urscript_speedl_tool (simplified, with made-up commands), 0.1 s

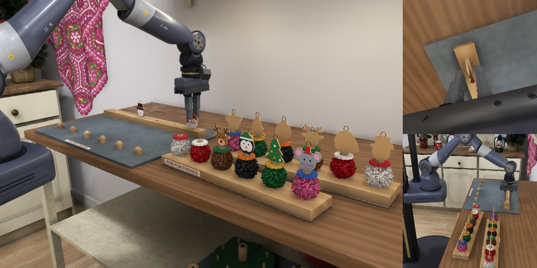R -35 272 1114, -1 100 -1, -67 -1 -74, 20. Base. Camera 348, -1 29 96, 100 3 0

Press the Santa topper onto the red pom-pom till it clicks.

speedl(in_tool([-0.001, -0.008, 0.079, 0.00, 0.00, 0.00]), a=5)
rq_move(208)
set_base([0.000, 0.000, 0.00])
